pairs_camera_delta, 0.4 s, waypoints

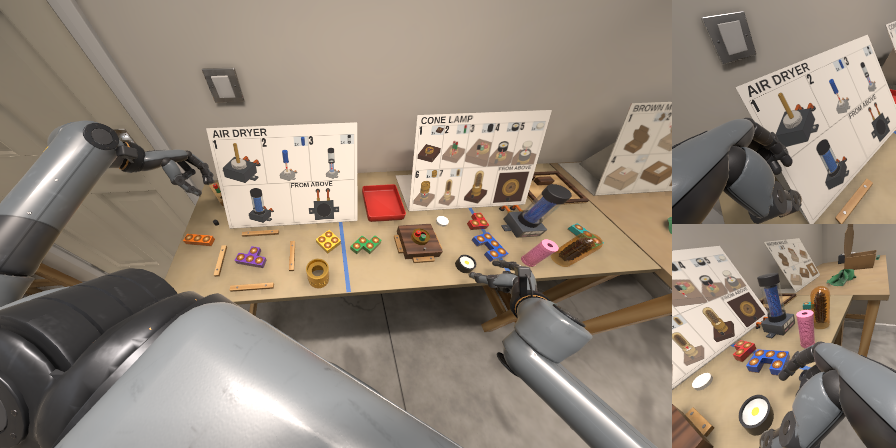R 394 124 582, -30 -7 95, 94 -20 28, 43, tips 17 6 123, 27 87 125, 6 44 75, -13 41 67. L -361 -105 603, 40 64 66, -24 77 -60, 30, tips 16 -23 124, 26 -70 125, 6 -70 124, -13 -40 66. Base. Head 28 52. Camera 588, 0 -62 -79

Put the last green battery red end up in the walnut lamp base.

R: position x=+0 y=+0 z=+0 grip=-1 thumb thumb_x=+0 thumb_y=+0 thumb_z=+0 index index_x=+0 index_y=+0 index_z=+0 middle middle_x=+0 middle_y=+0 middle_z=+0 ring ring_x=+0 ring_y=+0 ring_z=+0 | L: position x=-79 y=-35 z=+48 rotation rx=+2.8 ry=-8.0 rz=+8.1 thumb thumb_x=+0 thumb_y=-1 thumb_z=+0 index index_x=+0 index_y=+0 index_z=+0 middle middle_x=+0 middle_y=+0 middle_z=+0 ring ring_x=+0 ring_y=+0 ring_z=+0 | base forward=+0 left=+0 turn_left=+0.0
